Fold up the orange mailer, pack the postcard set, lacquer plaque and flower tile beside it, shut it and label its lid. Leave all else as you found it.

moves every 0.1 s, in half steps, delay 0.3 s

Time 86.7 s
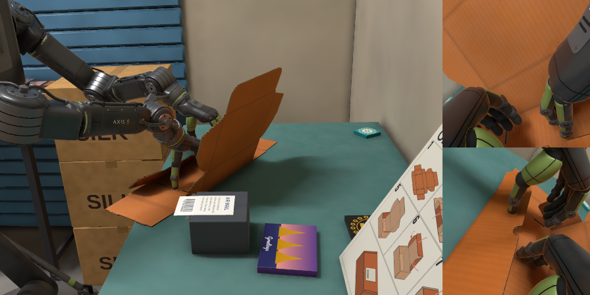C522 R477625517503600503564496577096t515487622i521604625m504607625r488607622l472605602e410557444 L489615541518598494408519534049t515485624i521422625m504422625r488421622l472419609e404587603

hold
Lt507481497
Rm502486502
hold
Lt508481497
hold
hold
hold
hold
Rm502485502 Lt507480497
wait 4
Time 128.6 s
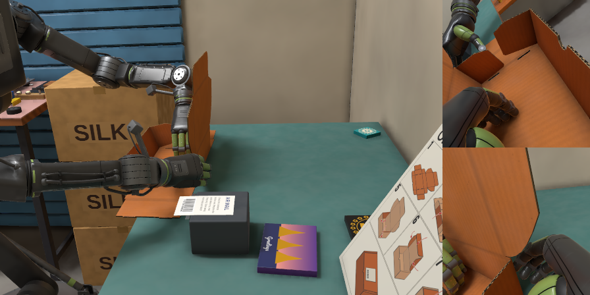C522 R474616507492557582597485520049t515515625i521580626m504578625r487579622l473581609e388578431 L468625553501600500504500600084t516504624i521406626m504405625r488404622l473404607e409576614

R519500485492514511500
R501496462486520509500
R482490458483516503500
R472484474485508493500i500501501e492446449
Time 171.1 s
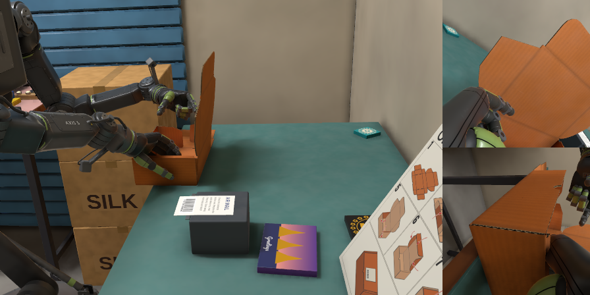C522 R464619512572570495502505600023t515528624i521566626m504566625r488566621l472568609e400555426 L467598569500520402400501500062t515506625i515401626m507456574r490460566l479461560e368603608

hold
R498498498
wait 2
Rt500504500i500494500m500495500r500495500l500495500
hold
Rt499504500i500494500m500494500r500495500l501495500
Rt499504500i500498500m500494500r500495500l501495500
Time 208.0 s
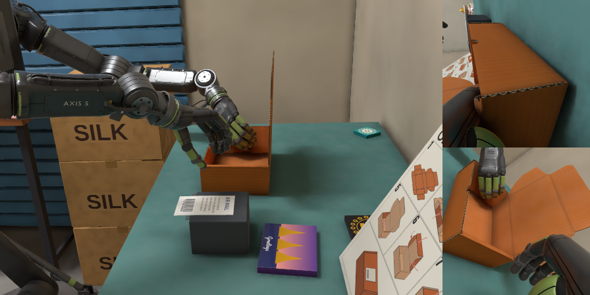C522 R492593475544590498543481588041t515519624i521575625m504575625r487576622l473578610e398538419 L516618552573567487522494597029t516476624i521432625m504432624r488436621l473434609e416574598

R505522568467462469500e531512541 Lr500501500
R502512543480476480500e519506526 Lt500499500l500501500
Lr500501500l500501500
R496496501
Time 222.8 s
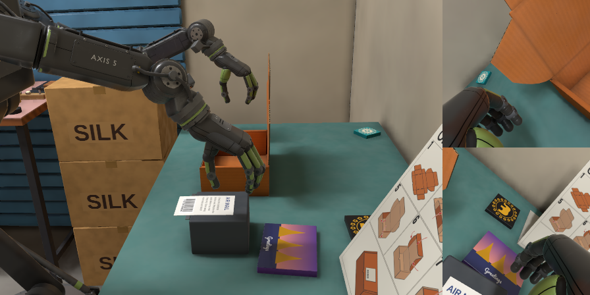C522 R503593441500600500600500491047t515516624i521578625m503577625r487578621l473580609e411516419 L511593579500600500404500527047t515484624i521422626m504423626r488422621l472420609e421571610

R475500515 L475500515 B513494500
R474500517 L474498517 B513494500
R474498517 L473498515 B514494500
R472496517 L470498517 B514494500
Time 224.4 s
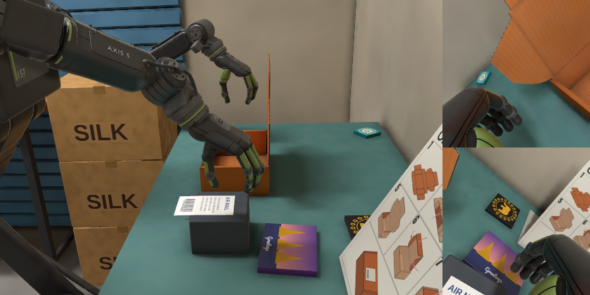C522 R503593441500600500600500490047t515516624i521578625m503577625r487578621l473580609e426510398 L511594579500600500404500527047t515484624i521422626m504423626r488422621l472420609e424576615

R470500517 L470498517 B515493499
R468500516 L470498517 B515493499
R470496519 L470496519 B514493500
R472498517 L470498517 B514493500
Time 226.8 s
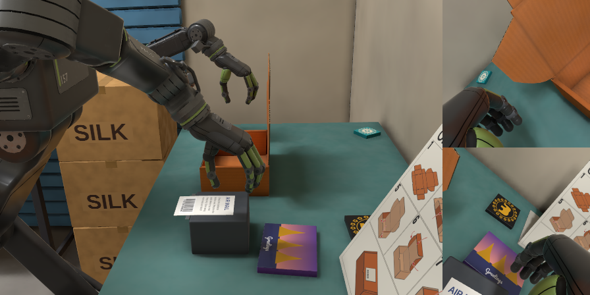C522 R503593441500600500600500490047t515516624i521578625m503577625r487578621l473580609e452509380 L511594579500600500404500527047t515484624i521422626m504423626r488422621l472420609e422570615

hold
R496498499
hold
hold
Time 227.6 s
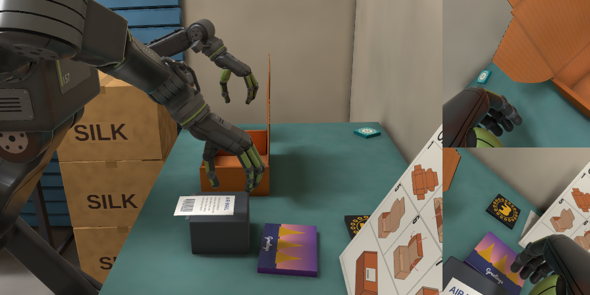C522 R503593442500600499600500490047t515516624i521578625m503577625r487578621l473580609e453509380 L511593579500600500404500527047t515484624i521422626m504423626r488422621l472420609e422570615

Rt499464493i500538489m500534493r500524497l498515496
Rt500461486i500536486m501540488r500536492l498528489
Rt501471484i500527486m501533486r500539484l497536479
Rt498484488i500514491r500528486l500525483
Rt501494494m500509494l500512489
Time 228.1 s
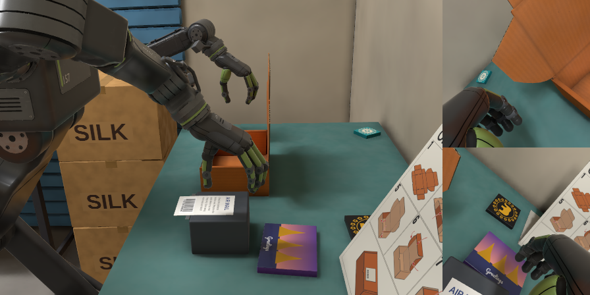C522 R503593442500600499600500490096t514487622i521610618m503603622r487596620l471591607e453509380 L511593579500600500404500527047t515484624i521422626m504423626r488422621l472420609e422570615

Rt501498497l500506493
R502500498t502503502i500494505m500494505r500494505l501496504 L504498501500498500500
R534504494500504500500t500512510i500488510m500488510r500488510l502491509e510522502 L539498510500488500500
R565510488500506500500t500512509i500488509m500488509r500488509e519528508 L578500519500476500500
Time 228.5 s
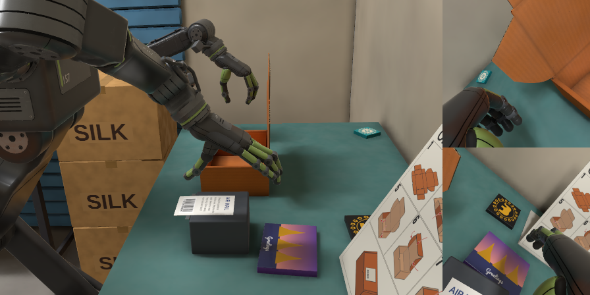C522 R503593442500600499600500490096t514465608i521630607m504629609r487630605l470622587e453509380 L511593579500600500404500527047t515484624i521422626m504423626r488422621l472420609e422570615

R582512486500508500500t500509506i500495504m500495504r500495504l501496503e527518520 L597502523500472500500
R584512486500508498500t500503502m500499500r500497502l500499501e530510526 L599502524500472500500
R582512488500508498500t500502500i500496502m500498500 L597500523500470498500
R574514488500508498500t500497498i500497502m500499501 L593498522500470498500
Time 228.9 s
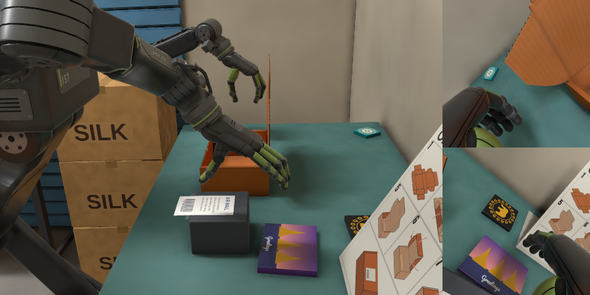C522 R513594440499600499599500487096t515475616i521618616m504618618r487619614l472614595e457513382 L522594582500600500401500515047t515484624i521422626m504423626r488422621l472420609e434570612

R544536492t500499499 L593500522502470498500
R513562496500502498500t500503502i500499501m500499500 L590500520502472498500
R498564498t500514506i500493503m500495501 L555498511
R496548497t500501501i500499500m499500500e506544501 L516496501500494498500
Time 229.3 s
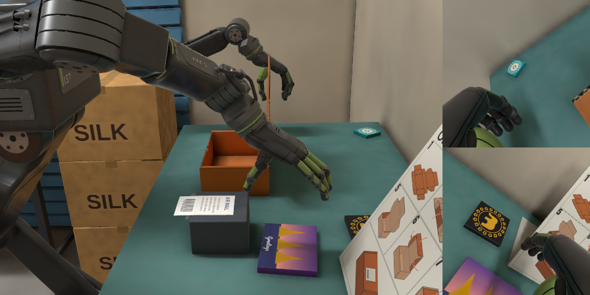C522 R530598438500600500598500481096t515476616i521616618m504617619r487617616l472614595e463517388 L543595588499600499400499494047t515484624i521422626m504423626r488422621l472420609e452571602

R494524497i500502499m500502500e499528496 L498496500500498498500
Rt500493497e498512498
hold
R500496500
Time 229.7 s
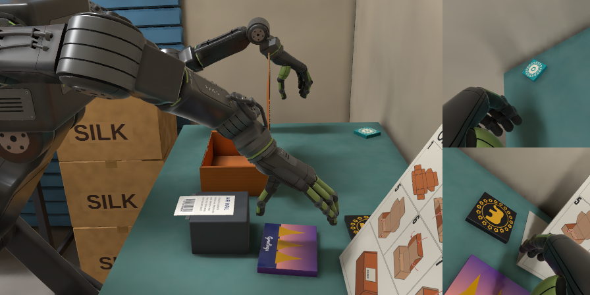C522 R531611438500600500598500481096t515482619i521613619m504615619r487617616l472614595e464525388 L554595590499600500401499483047t515484624i521422626m504423626r488422621l472420609e458570598

hold
hold
R498498498 L498498498
L497498495
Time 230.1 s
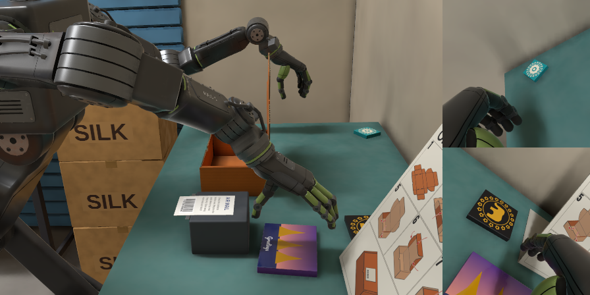C522 R531611438500600500598500481096t515478617i521615618m504617619r487617616l472614595e464526388 L553595590500600500401500483047t515484624i521422626m504423626r488422621l472420609e458571598

hold
R498496498
hold
hold
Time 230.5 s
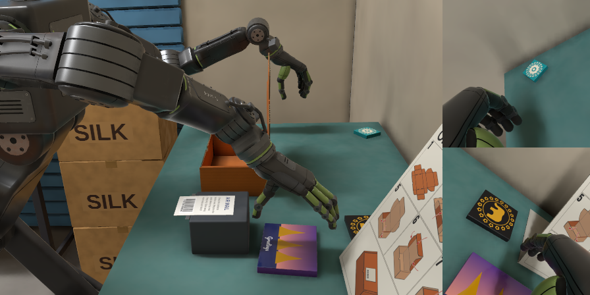C522 R531611438500600500598500481096t515478617i521615618m504617619r487617616l472614595e464526388 L553595590500600500401500483047t515484624i521422626m504423626r488422621l472420609e458571598

R494516499
R490534500
R490542500
R492540500
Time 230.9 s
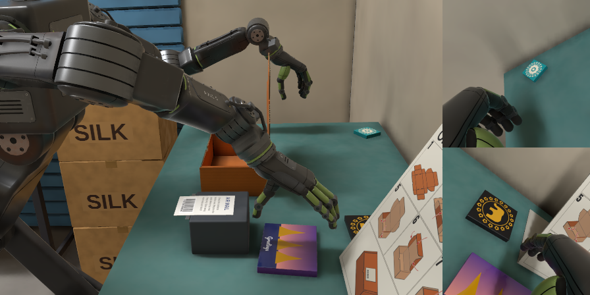C522 R531612438500600500598500481096t515478617i521615618m504617619r487617616l472614595e464526388 L553595590500600500401500483047t515484624i521422626m504423626r488422621l472420609e458571598

R494538501
R496534499
R498526500e506514509
R498518498e506506509
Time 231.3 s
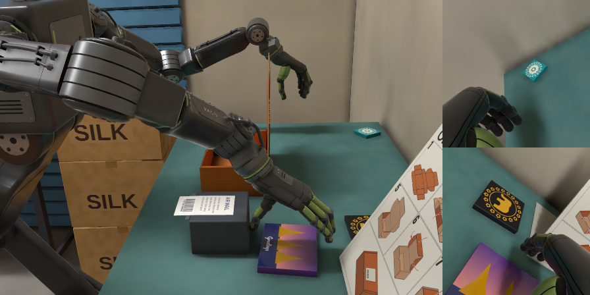C522 R529622438500600500598500481096t515478617i521615618m504617619r487617616l472614595e465533389 L553595590500600500401500483047t515484624i521422626m504423626r488422621l472420609e458571598

R498508498e503504505
hold
hold
hold
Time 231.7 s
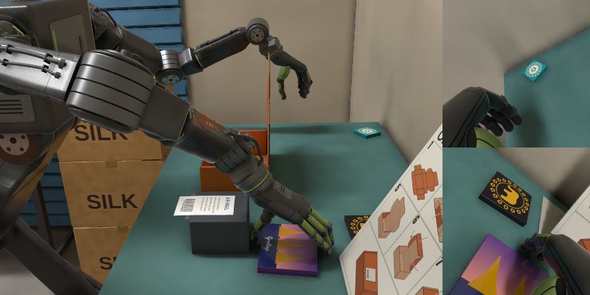C522 R529626438500600500598500481096t515478617i521615618m504617619r487617616l472614595e466535390 L553595590500600500401500483047t515484624i521422626m504423626r488422621l472420609e458571598

hold
Rt500505503i500496503m500495503r500495503l500495504
hold
Ri500494503m500495503r500495503l500495503
Ri500493504m500495503r500495503l500492505
Rt500504503m500495503r500496503l500494504
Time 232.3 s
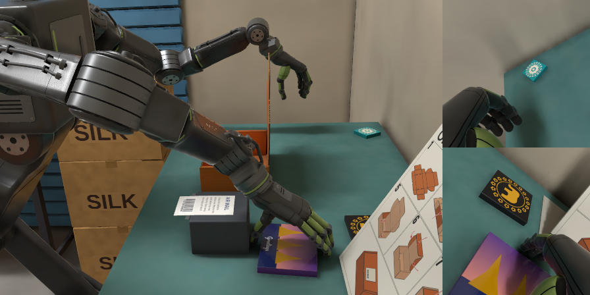C522 R529626438500600500598500481096t515480619i521614620m504614621r487614617l472611597e466535390 L553595590500600500401500483047t515484624i521422626m504423626r488422621l472420609e458571598

Ri500495502m500494502r500495502l500497502
Rt500505503i500496502m500493502r500494501l500499501
Rt500502501i500501500m500493502r500494500l500496502
Ri500502499r500495500l500495502
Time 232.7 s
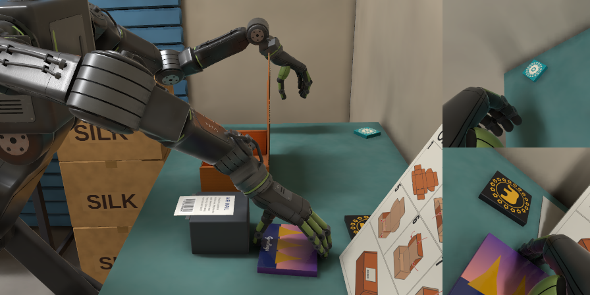C522 R529626438501600500598499481096t515483621i521606624m504611624r487608621l472603603e466535390 L553595590500600500401500483047t515484624i521422626m504423626r488422621l472420609e458571598

Rm500494501r500501500l500497501
Rr500501500l500503498
Ri500501500l500505498
Rt500508502i500499500m500499500r500499500l500503499
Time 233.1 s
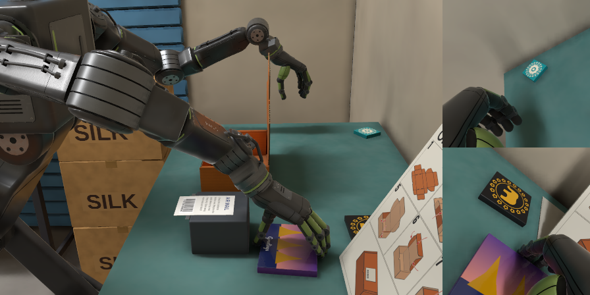C522 R529625438501600500598499481096t515483621i521606624m504609624r487603621l472598605e466535390 L553595590500600500401500483047t515484624i521422626m504423626r488422621l472420609e458571598

Rt500519505i500493502m500496501r500497501
Rt501530505i500487503m500493501r500495501
R496502499t500531505i500486504m500490502r500494502
R496500499i499485503r501493502
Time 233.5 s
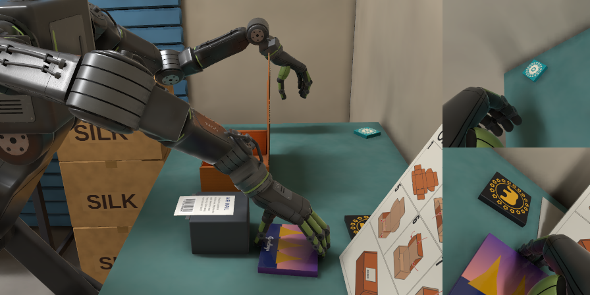C522 R529625438501600500598499481096t515486622i521607624m504608624r487605621l472602603e466535390 L553595590500600500401500483047t515484624i521422626m504423626r488422621l472420609e458571598

R496488499m500492501
R498472500i500484504
R500440500i500485504
R498412500e490446488
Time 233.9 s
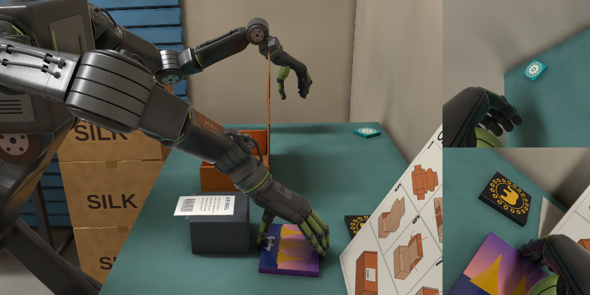C522 R529625438500600500598500481096t515489624i521606623m504606625r487606621l472602604e466534390 L553595590500600500401500483047t515484624i521422626m504423626r488422621l472420609e458571598

R496394497e486436487
R491394502e482440486
R455432522500498502500e484462489
R419470541e491480494
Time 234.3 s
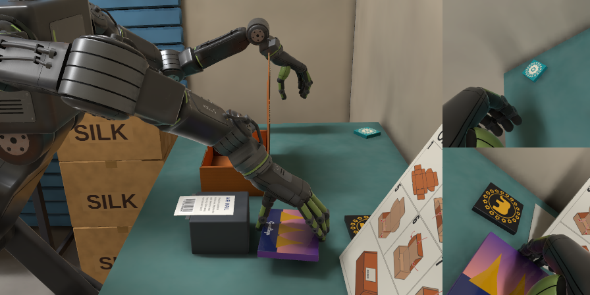C522 R529611438500600500598499481096t516489624i521606624m504606625r487605622l472602604e463524387 L553595590500600500401500483047t515484624i521422626m504423626r488422621l472420609e458570598

R401492550500498500500e500494502
R402492552500496500500t498528504e505496505
R406494555e515500517
R415494559502498500500e524502531
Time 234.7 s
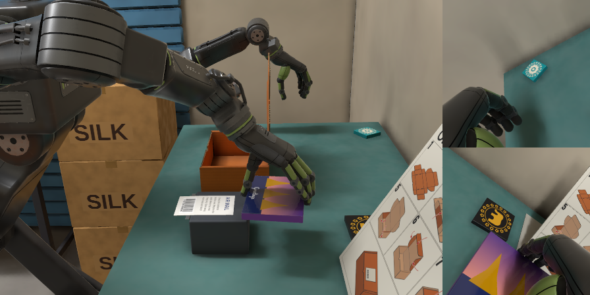C522 R517599444500600500598500482096t516489624i521606624m504606625r487605622l472602604e461518385 L553595590500600500401500483047t515484624i521422626m504423626r488422621l472420609e458571598

R437496571502496500500e539504550
R463498584e552504575
R491500598500496502500e557508595
R510500606e551512602
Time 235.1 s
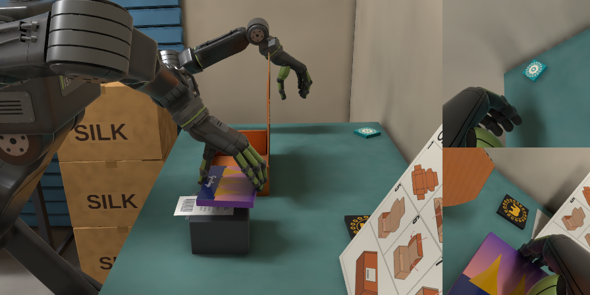C522 R498598456501600500599499484096t515489623i521606624m504606625r487605622l472602604e466518392 L553595590500600500401500483047t515484624i521422626m504423626r488422621l472420609e458571598

R517500609500498500500e543512602
R516500607500496500500e533512600
R516498607e525512599
R518498607502496500500e517516599
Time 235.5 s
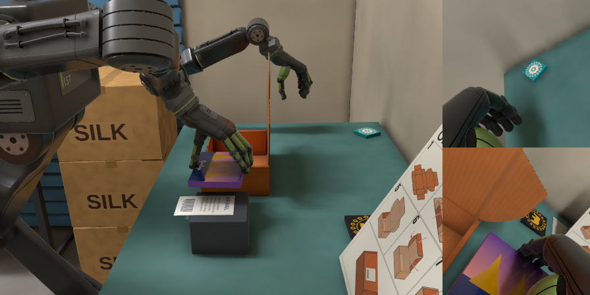C522 R497598479500600500599500486096t515489623i521606624m504606625r487605621l472602604e477520413 L554596590500600500401500483047t515484624i521422626m504423626r488422621l472420609e458571598

R518500607e512534596
R518500607500496498500e507562587
R518498607e498576585
R514502596e490574584
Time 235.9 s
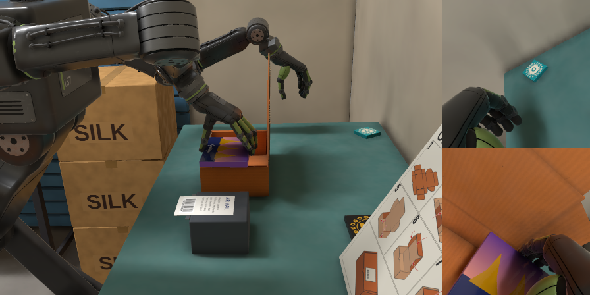C522 R502599506499600500599501489096t515489623i521606624m504606625r487605621l472602604e481525435 L553595590500600500401500483047t515484624i521422626m504423626r488422621l472420609e458571598

R509498559500498498500e490546551
Rt497527504i500484504
hold
R499498496
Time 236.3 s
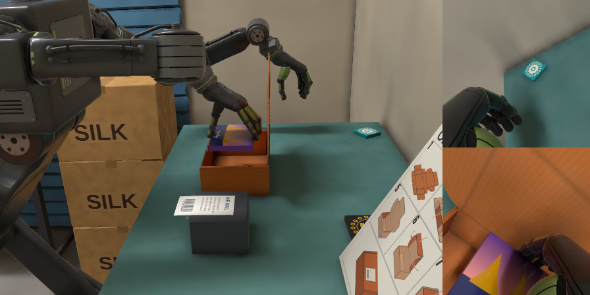C522 R505599525499600499600501491096t515489623i521606624m504606625r487605621l472602604e480538451 L553595590500600500401500483047t515484624i521422626m504423626r488422621l472420609e458571598

hold
R498502500
R502532498e494540499
R505562497e488572500
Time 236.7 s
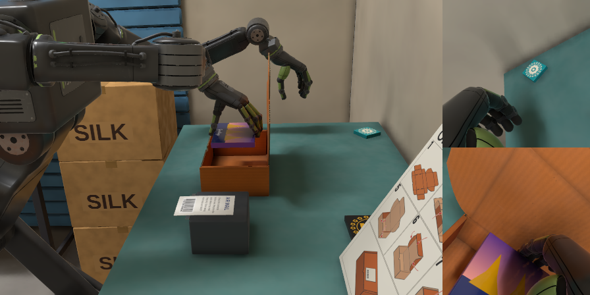C522 R505599526500600500600500491096t514489623i521606624m504606625r487605621l472602604e480539451 L553595590500600500401500483047t515484624i521422626m504423626r488422621l472420609e458571598

R503570494t500528504e482584499
R501564496e478580500 L498496498
R498558498e473574503
R498554500e471568502
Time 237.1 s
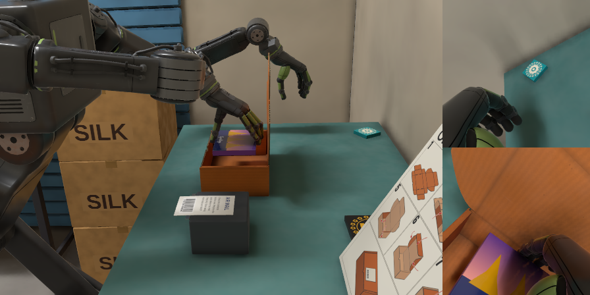C522 R506608526500600500600500491096t514489623i521606624m504606625r487605621l472602604e478551451 L553595590500600500401500483047t515484624i521422626m504423626r488422621l472420609e458571598

R498542498e477550504
R496528497e483532503
R498516500e487522504
R498510500e489518504
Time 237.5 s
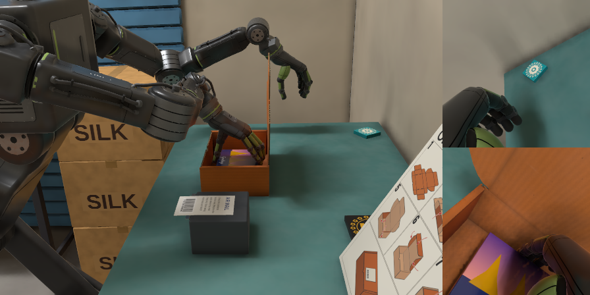C522 R507621526500600500600500491096t514489623i521606624m504606625r487605621l472602604e472566451 L553595590500600500401500483047t515484624i521422626m504423626r488422621l472420609e458571598

hold
R496504497t501527504
hold
hold
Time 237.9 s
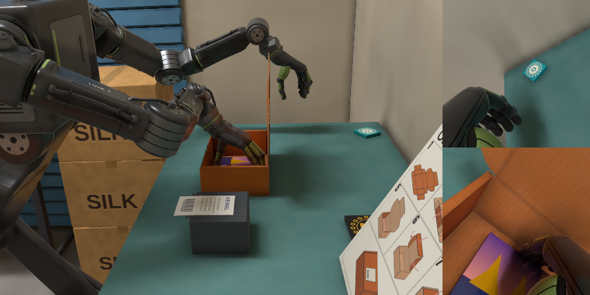C522 R507624526501600500600499491096t514489623i521606624m504606625r487605622l472602604e470569451 L553595590500600500401500483047t515484624i521422626m504423626r488422621l472420609e458571598

Rt501520504i500488503m500495501r500495501
Rt500507502i500496501m500498500r500498500
Rt500499500i500501499m500501500r500501500l500501500
Rt500498499i500503498m500504499r500504499l500502499
Rt500496499i500505497m500506499r500505498l500504498
R498504498t500490495i500510494m500509496r500507496l500509494
Rt500492495i500507496m500509496r500505497
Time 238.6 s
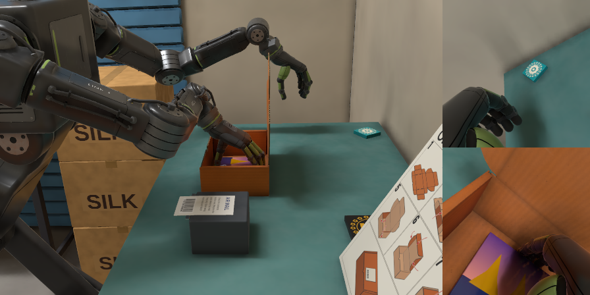C522 R507624526501600500600499491096t514486622i521607623m504606624r487607621l472602604e470569451 L553595590500600500401500483047t515484624i521422626m504423626r488422621l472420609e458571598

Rt501497498i500501500
Ri500497502m500505498
Rt501497498
R498494498t501499497
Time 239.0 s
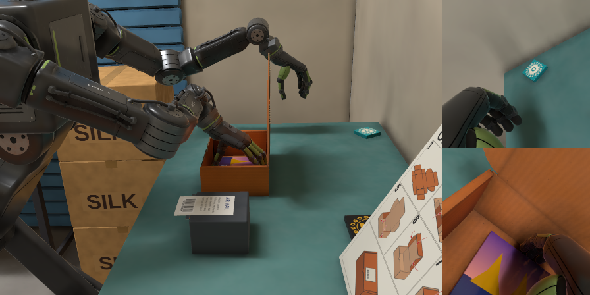C522 R507625526501600500600499491096t514480619i521616618m504613621r487614618l472609599e470569451 L553595590500600500401500483047t515484624i521422626m504423626r488422621l472420609e458571598

R498482498
R500466500t502498498m500502500
R500448500t500502501i500498501m500499500
R498432500t499511505i500494502m500496501
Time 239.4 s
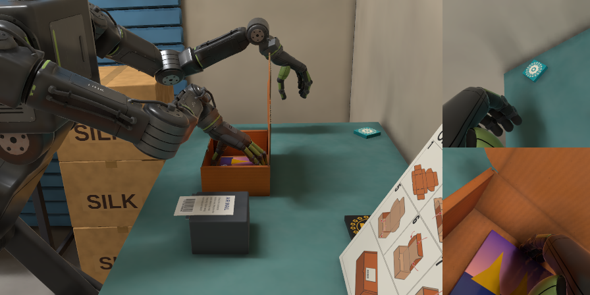C522 R507625526500600500600500491096t515481618i521613620m504615620r487614617l472610599e470569451 L553595590500600500401500483047t515484624i521422626m504423626r488422621l472420609e458571598

R496428499t499520506i500489503m500493501
R492430498t500518505e518462503
R488430500t500490497i500508497m500503500e522448502
R485434493t500483495i500510497m500504500e522446494
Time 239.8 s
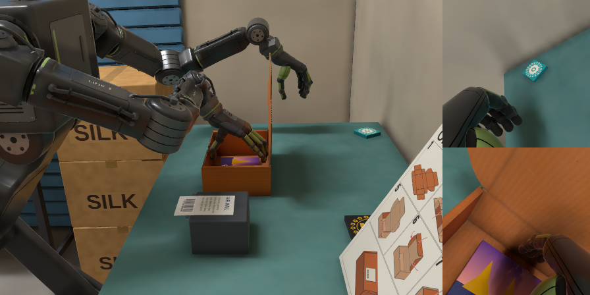C522 R507613526500600500600500491096t515487621i521608621m504613621r487614617l472610599e473564450 L553595590500600500401500483047t515484624i521422626m504423626r488422621l472420609e458571598

R481458451i500508498e521456455
R480484406e515476411
R482496386e505492391
R482496384t500499500e495496391
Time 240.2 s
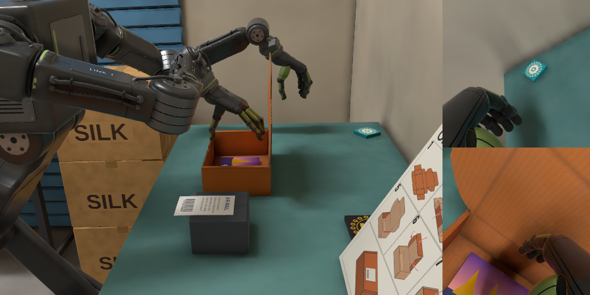C522 R504599525501600500600499491096t515484620i521612620m504613621r487614617l472610599e478554446 L553595590500600500401500483047t515484624i521422626m504423626r488422621l472420609e458571598

R480496384e485498389
R480496386e477496389
R480498386e467494388
R480498386e458490390
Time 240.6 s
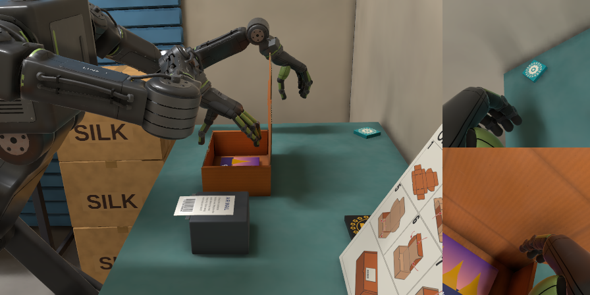C522 R501598500501600500600499491096t515481619i521613620m504613621r487614617l472610599e477552422 L554595589500600500401500483047t515484624i521422626m504423626r488422621l472420609e458571598

R480498386e447488388
R485496389500498502500e437484394
R504496405e439488415
R531496425e451494439
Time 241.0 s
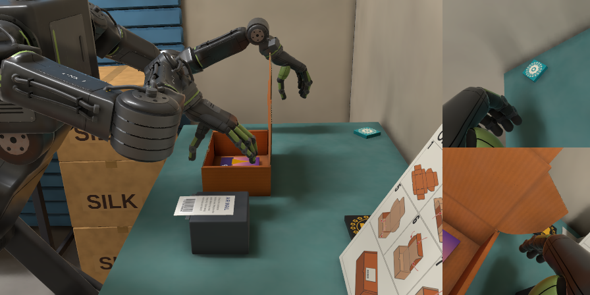C522 R497598476501600500600499491096t515481619i521613620m504613621r487614617l472610599e468550397 L553595590500600500401500483047t515484624i521422626m504423626r488422621l472420609e458571598

R565498450e475492471
R592498469e500490498
R606496480e517490516
R609498485e526492525
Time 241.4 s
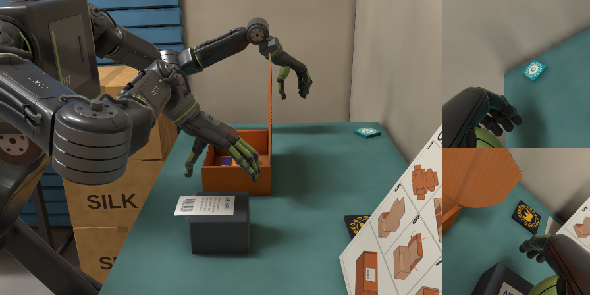C522 R501597457500600500600500492096t515481619i521613620m504613621r487614617l472610599e457548383 L553595590500600500401500483047t515484624i521422626m504423626r488422621l472420609e458571598

R611496485e530492532
R611496485e532496537
R609496487e536496546
R611496487e537496552
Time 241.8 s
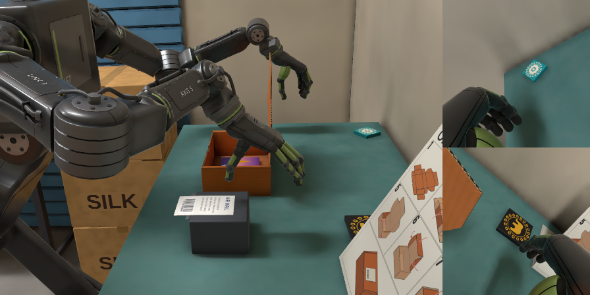C522 R524597453499600500600501492096t515481619i521613620m504613621r487614617l472610599e462546388 L554595590500600500401500483047t515484624i521422626m504423626r488422621l472420609e458571598

R613496485e539492561
R609498487
R598496489
R587496491
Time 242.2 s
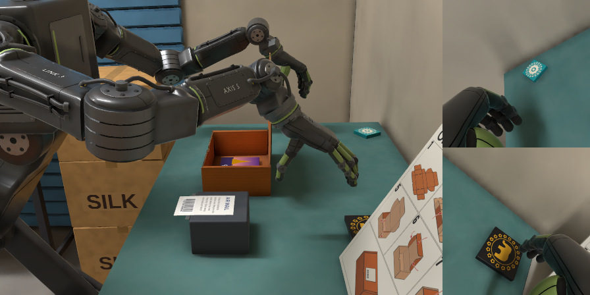C522 R549597450499600500600501492096t515481619i521613620m504613621r487614617l472610599e470545399 L553595590500600500401500483047t515484624i521422626m504423626r488422621l472420609e458571598

R569510491
R533542496
R506564499498498498500
R496560499
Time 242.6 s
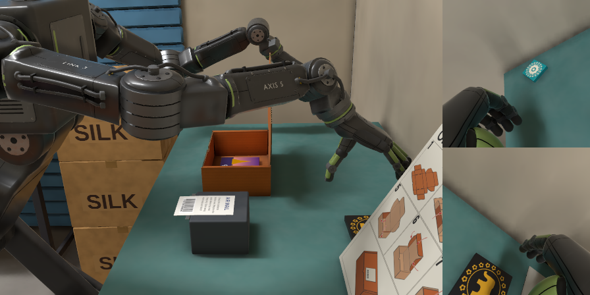C522 R570597447499600500600501492096t515481619i521613620m504613621r487614617l472610599e477544416 L554595590500600500401500483047t515484624i521422626m504423626r488422621l472420609e458571598

R496542499
R496520499
hold
hold
